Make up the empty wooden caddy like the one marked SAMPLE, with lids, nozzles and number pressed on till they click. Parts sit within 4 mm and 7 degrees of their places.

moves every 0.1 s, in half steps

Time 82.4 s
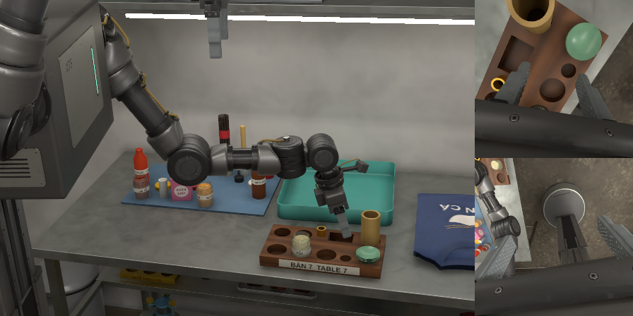C525 R487593560500600500493500400110e444513504 L552730628526597501503500400062e460679624

L410476577501504504497
L408482581
L410486583501500504497
L415492584
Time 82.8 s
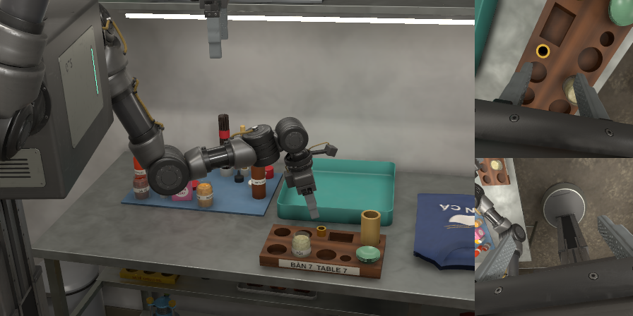C525 R487593560500600500493500400110e444513504 L535726643524597500501500400056e447686625

L415498586501498504497
L417506588501498504500
L418510592501498506497
L421512590501496504500
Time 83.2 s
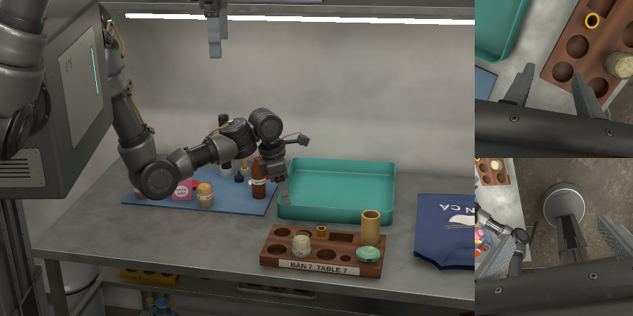C525 R487593560500600500493500400110e444513504 L518726661522598500502500400050e439688624

L421514590501496504500
L419516590501496504500
L419516588501496504500
L415514584501496504500
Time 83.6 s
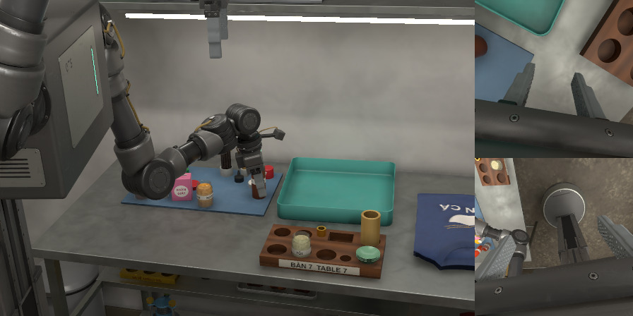C525 R487593560500600500493500400110e444513504 L503729678520598501504500400050e437689625

L412512581501496504500
L408508577501498504500
L405504574501500504500
L400500568501500504500
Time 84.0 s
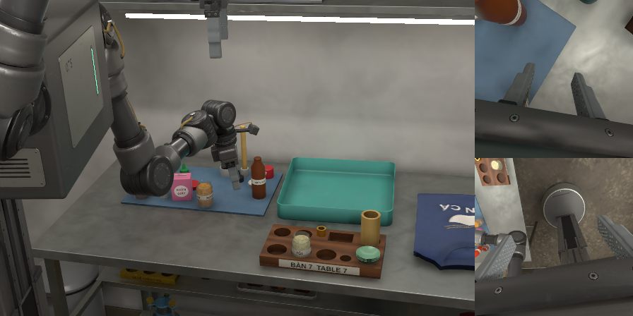C525 R487593560500600500493500400110e444512504 L485731694518598501506500400050e436689628

L398496563501502504500
L395490559
L394486555501504504500
L398486548501504504500
